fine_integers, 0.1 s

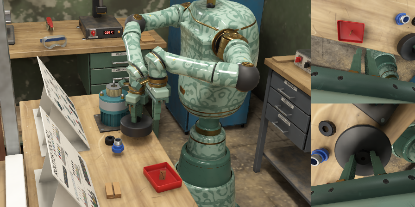R 396 134 100, 0 0 -100, -69 -72 0, 33. L 393 386 241, 0 0 -100, 3 -100 0, 10. Base. Camera 822 1706 979, -27 -85 -45, -96 29 4
39628,13436,9975,29158,-11688,-34,3325,39283,38572,24076,-31398,-470,70,954,0,0,0

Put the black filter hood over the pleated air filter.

39881,12971,14580,29390,-11088,-18,2337,39261,38552,24095,-31394,-471,66,977,1,-17,0
